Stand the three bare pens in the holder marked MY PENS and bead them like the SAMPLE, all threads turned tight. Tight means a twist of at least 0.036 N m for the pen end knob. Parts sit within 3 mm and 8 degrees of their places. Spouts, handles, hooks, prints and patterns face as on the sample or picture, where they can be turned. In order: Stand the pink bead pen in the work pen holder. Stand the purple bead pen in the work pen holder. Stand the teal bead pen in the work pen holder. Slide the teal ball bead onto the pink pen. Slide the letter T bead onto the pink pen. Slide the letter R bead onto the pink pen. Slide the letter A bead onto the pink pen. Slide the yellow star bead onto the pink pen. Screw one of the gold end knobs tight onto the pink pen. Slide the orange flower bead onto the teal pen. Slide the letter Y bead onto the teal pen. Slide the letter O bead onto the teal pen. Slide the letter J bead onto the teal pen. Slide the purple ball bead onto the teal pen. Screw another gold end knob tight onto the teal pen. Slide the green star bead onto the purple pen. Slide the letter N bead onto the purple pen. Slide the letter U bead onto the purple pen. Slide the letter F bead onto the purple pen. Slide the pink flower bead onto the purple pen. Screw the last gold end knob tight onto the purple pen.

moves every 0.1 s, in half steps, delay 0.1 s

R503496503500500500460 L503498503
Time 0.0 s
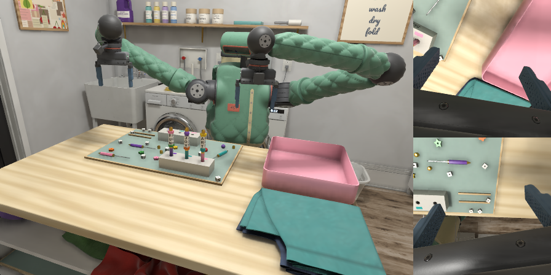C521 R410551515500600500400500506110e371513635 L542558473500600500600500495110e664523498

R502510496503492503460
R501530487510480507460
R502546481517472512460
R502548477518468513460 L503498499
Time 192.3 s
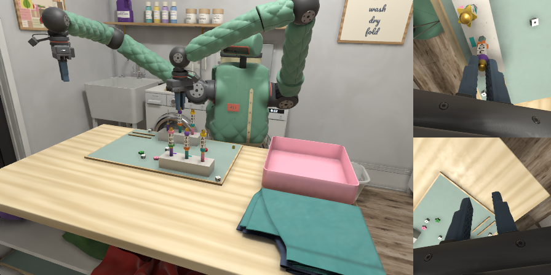C521 R361547514500600500441500581028e375507639 L472577529500600500425500433012e590473525

L502498501500570500497
L504498502500604500505
L504498502500616500500
L502498501500614500500
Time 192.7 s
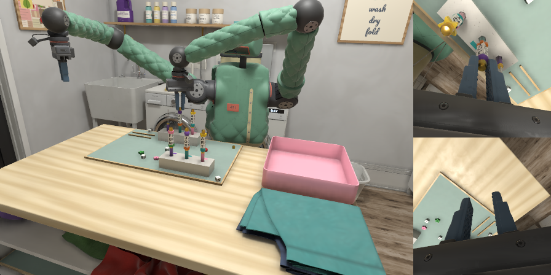C521 R361547514500600500441500581028e375507639 L472577529500600500401500489012e593484513

L501498503500616500500e495576438
L502498505500616500500
L502498505500616500500
L503498503500618500500
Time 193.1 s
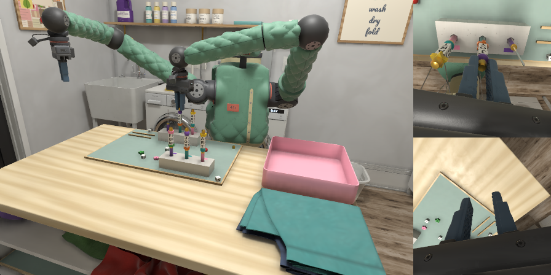C521 R361547514500600500441500581028e375507639 L472577529500600500425500566012e594498501

L502498501500614500500
L502498501500618500500
L504498502500616500500e485570465
L503498503500614500500
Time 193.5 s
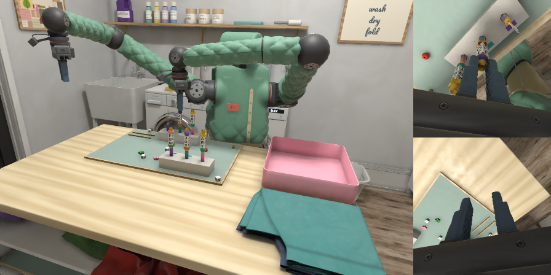C521 R361547514500600500441500581028e375507639 L472577529500600500496500600012e593513493

L503498503500616500500
L501498503500618500500
L502498501500616500500e482562477
L501498503500616500500
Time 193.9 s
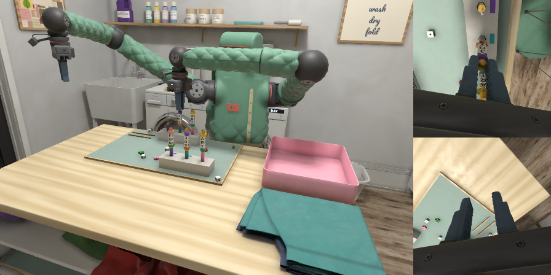C521 R361547514500600500441500581028e375507639 L472577529500600500571500571012e591525488

L503498503500616500500
L503498503500616500500
L504498502500618500500
L502498501500614500500e481550489
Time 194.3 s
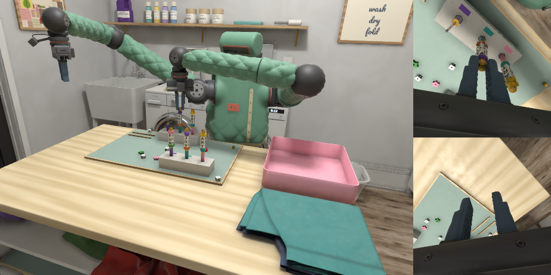C521 R361547514500600500441500581028e375506639 L472577529500600500600500495012e589537484

L502498501500614500500
L503498503500616500500
L503498503500616500500
L501498503498616499500
